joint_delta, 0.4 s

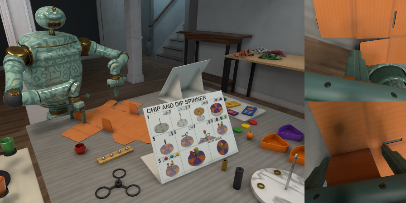R joints 66 36 -84 119 94 -110 27, 380 -122 15, 1 0 -100, 100 -1 1, 100. L joints 68 54 -74 124 104 -110 88, 399 218 65, 0 -1 -100, -27 -96 1, 0. Torso joints 274. Base. Camera 1381 -860 617, -49 78 -39, 85 53 -1

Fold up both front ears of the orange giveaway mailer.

R490499500489490511486501 L446529488499422559603500
